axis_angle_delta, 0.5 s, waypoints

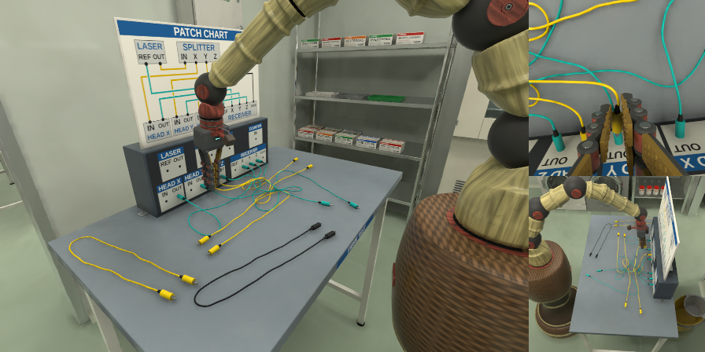R 737 -16 75, 13 -6 -99, 35 94 -1, 12. Base. Camera 294 605 418, 36 -84 -40, -92 -39 -2

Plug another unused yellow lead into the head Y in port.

position: 2.8 3.0 -2.4; rotation: 0.05 -0.05 1.00 5.7; gripper: 0.0
base: 0.0 0.0 0.0
